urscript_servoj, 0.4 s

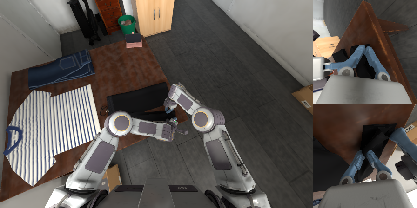R joints 90 -6 35 43 42 -62 -138, 432 -76 644, -37 20 -91, -86 -45 25, 3. L joints 86 -14 55 88 36 45 62, 370 -121 639, 61 -38 -70, -59 36 -72, 0. Torso joints 307. Base. Head 0 69. Camera 216 0 1325, 36 0 -93, 0 -100 0
servoj([1.5781, -0.0982, 0.6035, 0.7565, 0.7371, -1.0842, -2.4147]) # right
rq_move(246) # right
servoj([1.4936, -0.2451, 0.9565, 1.5337, 0.6269, 0.7939, 1.0804]) # left
rq_move(255) # left
set_torso([0.307])
set_base([0.000, 0.000, 0.0000])
set_head([0.0008, 1.2000])

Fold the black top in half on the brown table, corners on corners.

servoj([1.5609, -0.1219, 0.5778, 0.6986, 0.7088, -1.1152, -2.4032]) # right
rq_move(238) # right
servoj([1.4927, -0.2457, 0.9559, 1.5323, 0.6257, 0.7927, 1.0799]) # left
set_head([0.0022, 1.2000])
